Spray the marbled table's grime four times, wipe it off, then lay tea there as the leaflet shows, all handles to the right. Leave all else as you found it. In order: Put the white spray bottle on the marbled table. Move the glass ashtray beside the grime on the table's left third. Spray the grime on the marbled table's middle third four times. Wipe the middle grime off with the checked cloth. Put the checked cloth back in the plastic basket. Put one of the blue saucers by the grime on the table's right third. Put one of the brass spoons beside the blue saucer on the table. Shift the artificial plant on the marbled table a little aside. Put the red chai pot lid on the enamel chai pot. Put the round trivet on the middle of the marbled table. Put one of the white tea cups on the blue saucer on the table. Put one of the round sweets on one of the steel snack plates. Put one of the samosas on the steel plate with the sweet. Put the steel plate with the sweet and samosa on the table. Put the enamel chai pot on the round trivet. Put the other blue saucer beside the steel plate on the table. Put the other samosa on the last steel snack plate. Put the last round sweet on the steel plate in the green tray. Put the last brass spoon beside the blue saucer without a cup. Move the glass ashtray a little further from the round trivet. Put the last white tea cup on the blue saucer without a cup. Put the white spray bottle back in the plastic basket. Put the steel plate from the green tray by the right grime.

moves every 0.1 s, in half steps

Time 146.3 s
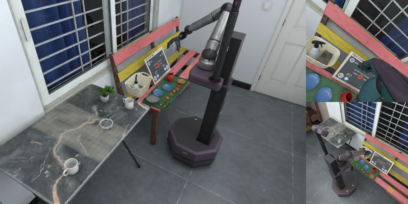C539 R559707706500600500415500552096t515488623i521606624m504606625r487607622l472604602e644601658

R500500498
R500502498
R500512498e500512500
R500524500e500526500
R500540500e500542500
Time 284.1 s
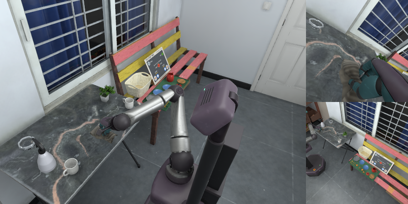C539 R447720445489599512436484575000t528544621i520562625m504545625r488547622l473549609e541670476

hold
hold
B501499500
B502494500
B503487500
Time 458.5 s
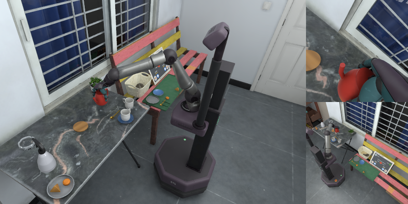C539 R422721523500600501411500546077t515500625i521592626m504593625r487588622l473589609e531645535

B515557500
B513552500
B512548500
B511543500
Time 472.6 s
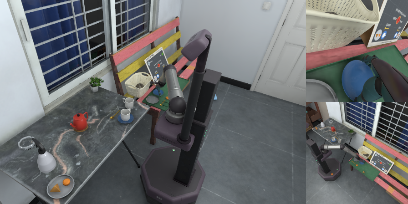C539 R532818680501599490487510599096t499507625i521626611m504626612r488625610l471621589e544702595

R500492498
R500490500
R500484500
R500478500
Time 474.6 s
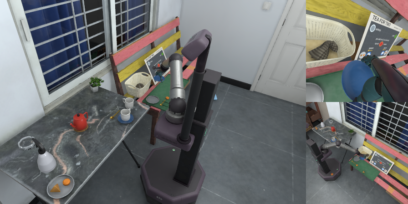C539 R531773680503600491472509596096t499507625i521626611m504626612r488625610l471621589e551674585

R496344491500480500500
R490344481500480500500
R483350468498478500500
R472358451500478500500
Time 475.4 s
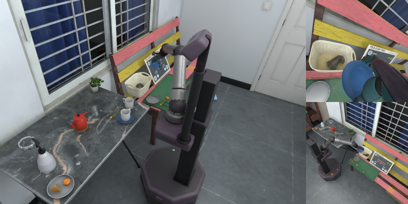C539 R521732664505600492450509586096t499507625i521626611m504626612r488625610l471621589e554651566

R423456377498478500500
R420476372500480500500
R420488370500480500500
R418498368500480500500
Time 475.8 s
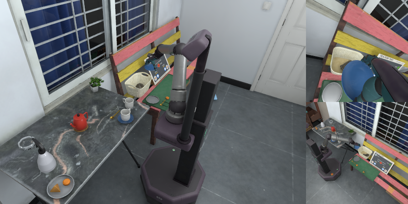C539 R509729645506600493440509580096t499507625i521626611m504626612r488625610l471621589e552641553

R418502368500482500500
R418504368500482500500
R418504368498482502500e494472433
R420504368498482502500e495476438
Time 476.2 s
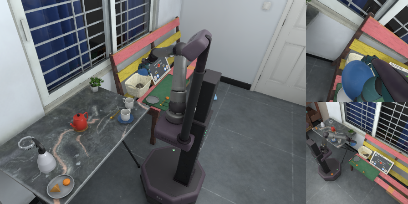C539 R495729624507600493433509573096t499507625i521626611m504626612r488625610l471621589e550636541

R420504368498482500500e495480439
R420504368500482500500
R418504368500482500500
R420504368500482500500
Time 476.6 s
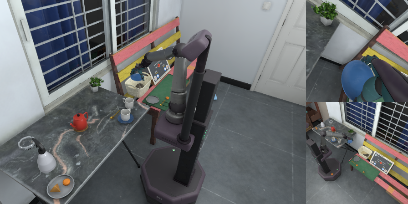C539 R482730604508600494426510566096t499507625i521626611m504626612r488625610l471621589e549633531

R420504368500482500500
R420504368500482502500
R420504368500482502500
R422504368500482500500
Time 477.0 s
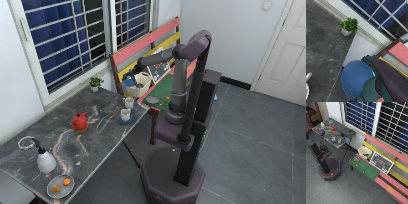C539 R469731583508600495420509559096t499507625i521626611m504626612r488625610l471621589e548631524

R425504367498482500500
R429506364498482500500
R432506360498482502500
R437504359500480502500
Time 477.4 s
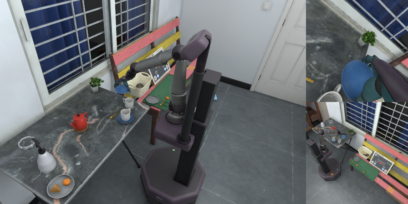C539 R458732562509600495414510551096t499507625i521626611m504626612r488625610l471621589e546631520

R441504358500480502500
R445504357500482500500
R448504355500482500500
R452504354500482500500
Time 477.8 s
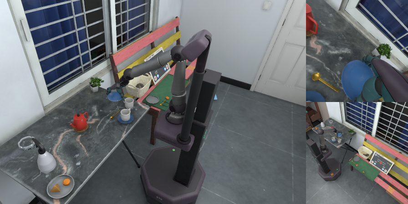C539 R450733542509600496410510543096t499507625i521626611m504626612r488625610l471621589e544631518

R456504353500482502500
R461504352500482502500
R463504351500482502500
R467504350498482500500
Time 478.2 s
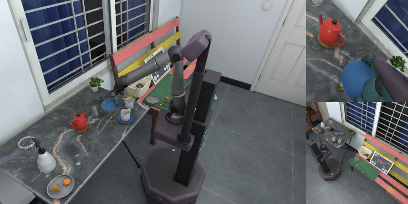C539 R442734516509600498406509533096t499507625i521626611m504626612r488625610l471621589e539631517

R469504350498482500500
R469504350498482500500e444512496
R469504350500482502500e438514493
R469504350500482502500
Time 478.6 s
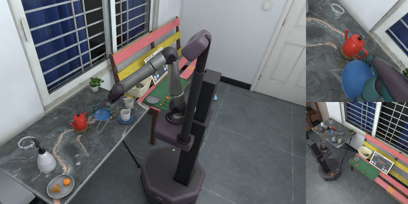C539 R437735492510600498403510523096t499507625i521626611m504626612r488625610l471621589e531633516

R471504350500482502500
R472504348500482502500
R471504350500482500500
R471504350500482500500
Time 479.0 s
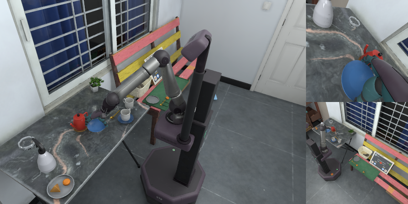C539 R431736469510600499401510514096t499507625i521626611m504626612r488625610l471621589e520636512

R471504350498482500500
R472504348498482502500
R472506348498480502500
R471510350500480502500e424556436
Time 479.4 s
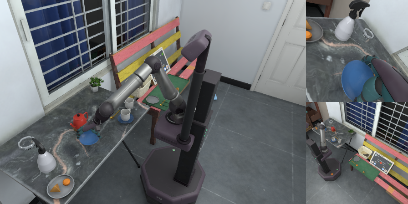C539 R426737445510600500401510503096t499507625i521626611m504626612r488625610l471621589e508643504

R471516352500480502500e425564432
R470526354500480502500
R473536361500480502500
R479548389500482502500
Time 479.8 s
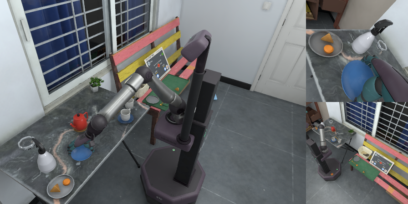C539 R421742422510600501401510493096t499507625i521626611m504626612r488625610l471621589e496653493

R488552424500486502500
R495540458500490502500
hold
R499508494
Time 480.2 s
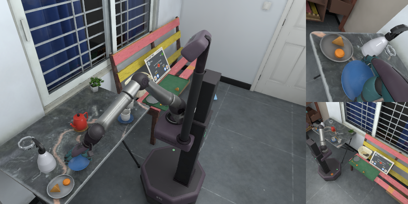C539 R420748415509600502401509487096t499507625i521626611m504626612r488625610l471621589e492660487

hold
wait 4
R503498503
hold
R503496503
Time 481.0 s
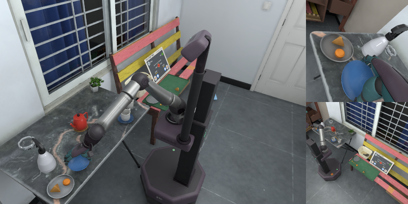C539 R420748415509600501401509487096t499507625i521626611m504626612r488625610l471621589e491660487

R503496503
hold
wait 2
R503514507500500498500
R501530513
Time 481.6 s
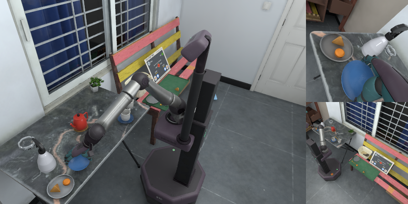C539 R420748415509600501401509487096t499507625i521626611m504626612r488625610l471621589e492660487

R501542515
R500544510
R503538507
R503532503498500500500
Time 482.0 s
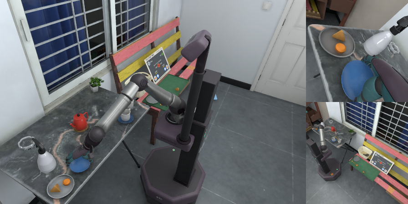C539 R420754417510599502401510487096t499507625i521626611m504626612r488625610l471621589e490661486

hold
R502508500
R502502500
hold
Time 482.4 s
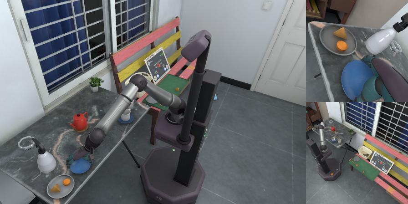C539 R420758417510599501401510487096t499507625i521626611m504626612r488625610l471621589e489662486

hold
Rt501506501i500497502m500498501
R502496500t500502500i500499500m500499500
R502480500t500499500i500501499m500501499r500501499l500501499
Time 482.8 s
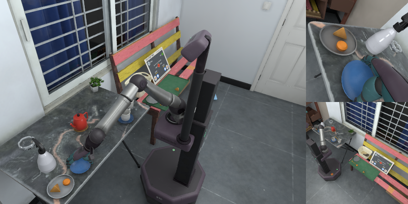C539 R420758417510599501401510487096t499506625i521626611m504626612r488625610l471621589e489662486

R502460500t500497500i500503497m500503497r500504497l499503497
R502434500t500495499i500505496m500505496r500506495l499504495e509482516
R502418500t504481494l499503496e510480519
R502420500t508470489i500502498m500502498
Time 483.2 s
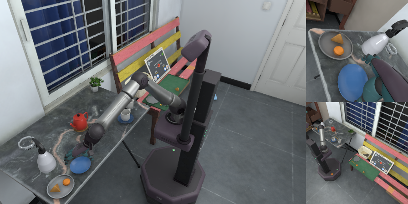C539 R420750417510599501401510487096t500499623i521630607m504631609r487630605l470623586e491660488

R502434500t511472490i500498502m500498501r500498502l500500501
R504456501t511481492i500494505m500494504r500494505l501498503
Rt508491496i500494505m500494505
hold
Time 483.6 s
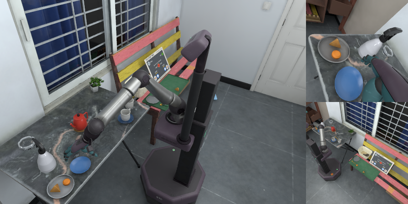C539 R420742417510599501401510487096t513470612i521625611m504626612r488625609l471620589e493657490

Rt502499499
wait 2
Ri500499501m500499500
Rt500504504i501495505m500497503r500491504l500499501
Rt503509507i502491508m501491507r500456506l501481513
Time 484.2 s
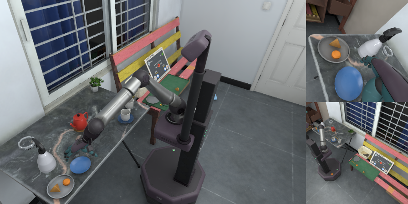C539 R420742417510599501401510487096t515472614i522622615m504623615r488620612l471618591e493657490

Rt502514509i502485510m501486510r501424483l505441511
Rt501514508i502489507m502485509r502429459l507424483
Rt501510505i501490505r501459453l505442457
Rt500505502r501488474l502477459
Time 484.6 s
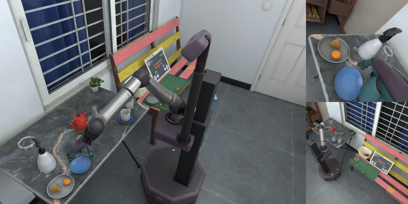C539 R420742417510599501401510487096t517486623i524608623m506608625r489541573l478539572e493657490

Rt499502501m500498501r501498489
Rr501500495l501500494
Rr500501497 B499497500
Rr500500498l501500498 B496487500
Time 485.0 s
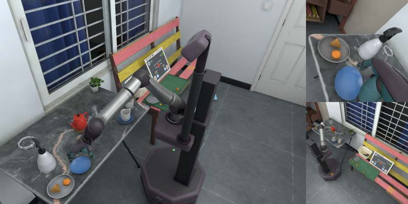C539 R420742417510599501401510487096t516488623i524606624m506606625r490540567l479539561e493657490

B491473500
R505494505 B487459499
B484450499
B482445499
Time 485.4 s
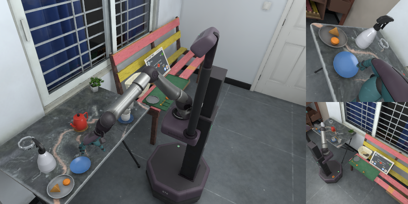C539 R434741432510599501401510487096t516488623i524606624m506606625r490540566l479539560e505657502

B482444499
B483448499
B485455500
B489466500
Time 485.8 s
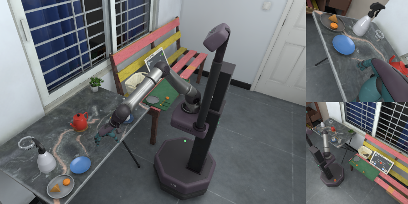C539 R450741448510599501401510487096t516488623i524606624m506606625r490540566l479539560e522657518

B493479500
hold
hold
hold
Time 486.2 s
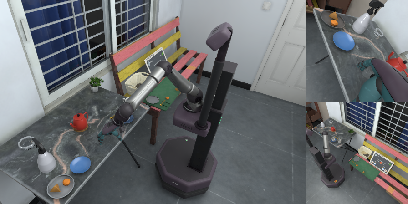C539 R453742450510599501401510488096t516488623i524606624m506606625r490540566l479539560e526657522

hold
R503494503500500500500
hold
R502498500
hold
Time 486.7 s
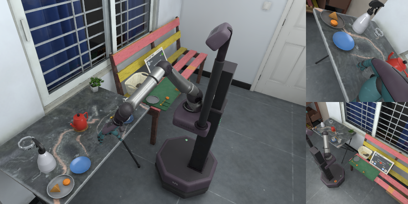C539 R453741450510599501401510488096t516488623i524606624m506606625r490540566l479539560e526657522

hold
R502470500500506500500t499513501i500492501m500492500
R502438502500512500500t499516501i500488501m500488500
R503400505500520502500t500515501i500486501m500488500
R506374510502526502500t500512500i500488500m500488500
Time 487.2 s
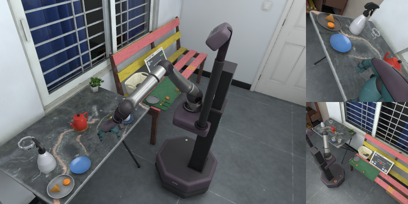C539 R453734450510599501401510493077t515503624i524594625m506596625r490540566l479539560e528655522

R511362523502532500500t500507500i500488500m500488500
R516360540502538500500i499500500m500499500
R524374569502542500500t500509500i500498500m500498500r500501499l500501498
R531396593504546501500t500502500i500499500m500499500r500501500l500500499e552454534
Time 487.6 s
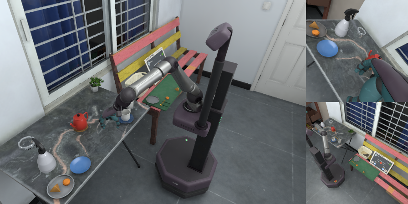C539 R454713455510600499401510512063t515510624i523588626m506589626r490540566l479539560e535649523

R540430615504546501500t500505500i500494500m500494500r500500499l500500499
R543464632504544501500t500497500i500497500r500500501l500500501
R545496639502540500500
R545518641502536500500
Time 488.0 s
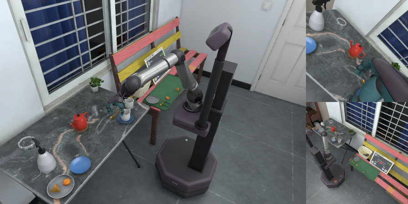C539 R460705474509600498407509535056t515512624i524583626m506583626r490540566l478539560e545641531

R545536641502532500500
R545544641502532500500
R545548639502530500500
R545550639502530500500
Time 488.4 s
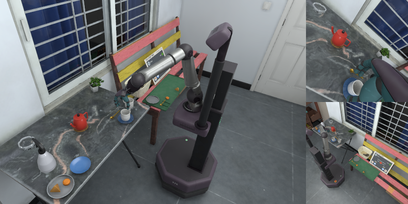C539 R466711493508600498413508549057t515511624i524583626m506583626r490540566l478539560e557635538

R546550637502530500500
R545552639502530500500
R546550637502528500500
R546550637502528500500
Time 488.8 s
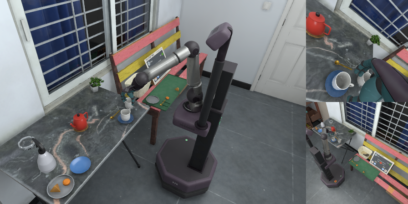C539 R473720517507600497424507564057t515511624i524583626m506583626r490540566l478539560e566632541

R546550637502530500500
R546550637502530500500
R546550637502530500500
R545550639502530500500
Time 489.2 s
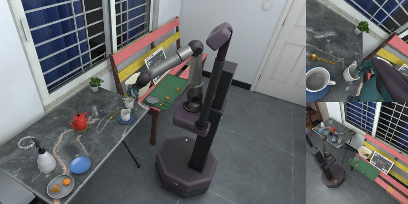C539 R479727536506600497433507574057t515511624i524583626m506583626r490540566l478539560e572631543

R546552637502530500500
R548552637502530500500
R550550636502528500500
R554550635502528500500
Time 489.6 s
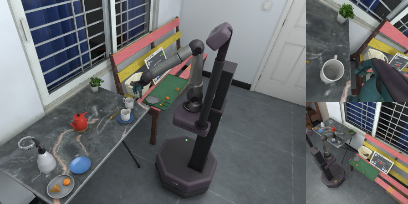C539 R487736560506600497448506585057t515511624i524583626m506583626r490540566l478539560e573631544

R557550631502530500500
R560550630502530500500
R564550629504530501500
R568552628504530501500
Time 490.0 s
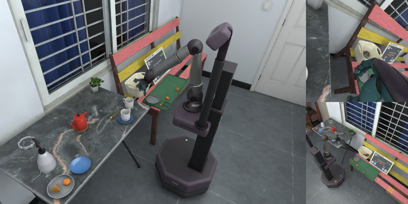C539 R495743579505600496460505592057t515511624i524583626m506583626r490540566l478539560e571631546

R571550626502530500500
R573550624502530500500e470510534
R575550623502530500500e469512540
R580550620502530500500
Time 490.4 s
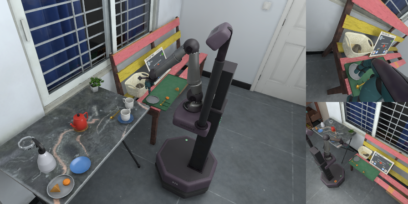C539 R507752601504600497477504597057t515511624i524583626m506583626r490540566l478539560e566633551

R585550617502530500500
R587550615503528503500
R588550613503528503500
R588550613502528500500
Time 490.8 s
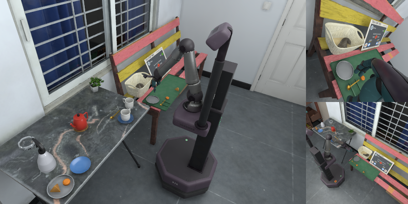C539 R518760617503600497491503600057t515511624i524583626m506583626r490540566l478539560e560636558

R588548613502530500500
R590548614502530500500
R590548614504530501500e458542573
R590548614504530501500e463548578
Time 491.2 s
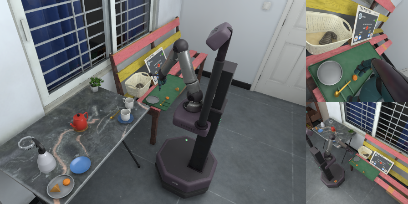C539 R533769637502600497509503600057t515511624i524583626m506583626r490540566l478539560e552641568

R590548614502530500500
R590548614502528500500
R590548614502528500500
R590550614504528501500
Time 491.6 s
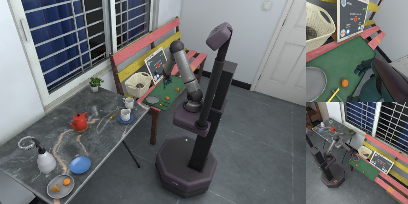C539 R545776653502600497523502597057t515511624i524583626m506583626r490540566l478539560e549650582

R588550613504530501500
R588548613504530501500e534562599
R588548611502530500500
R588548611502530500500
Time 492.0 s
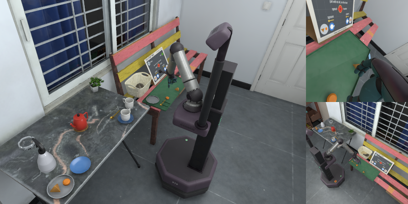C539 R561785673501600499540501592057t515511624i524583626m506583626r490540566l478539560e553659598

R588550611502530500500
R588548613502530500500
R588548611504528501500e572582581
R587546609504528501500
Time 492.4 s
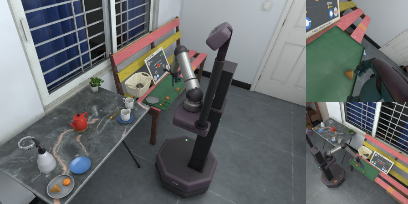C539 R574793691501600499554501584057t515511624i524583626m506583626r490540566l478539560e564671612

R576542594504524501500
R561532575502520502500
R539520547
R522508523502508500500
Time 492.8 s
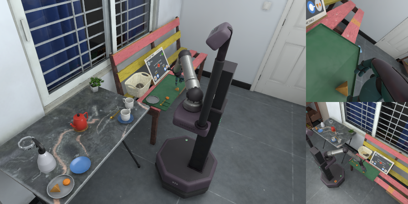C539 R585799704500600499564501577057t515511624i524583626m506583626r490540566l478539560e573682620

hold
hold
hold
hold
hold
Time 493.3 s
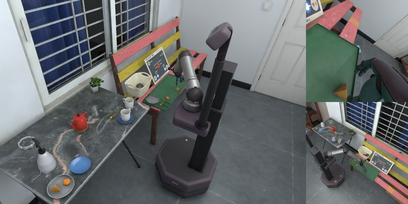C539 R586799706500600500565500576057t515511624i524583626m506583626r490540566l478539560e573684621

hold
R498498498
R497498497
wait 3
R498524491500498500500
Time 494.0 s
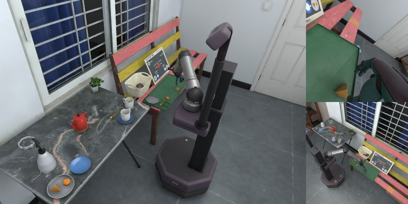C539 R585799705500600500565500576057t515511624i524583626m506583626r490540566l478539560e573684621

R497550487
R495574487
R496582489500498500500
R498574491
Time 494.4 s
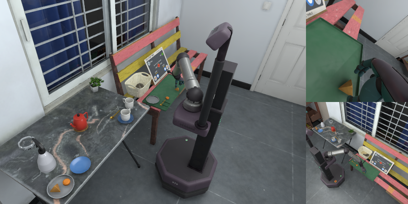C539 R585807704500600500564500577057t515511624i524583626m506583626r490540566l478539560e570690623

R499560494
R500536498
R500518498
hold
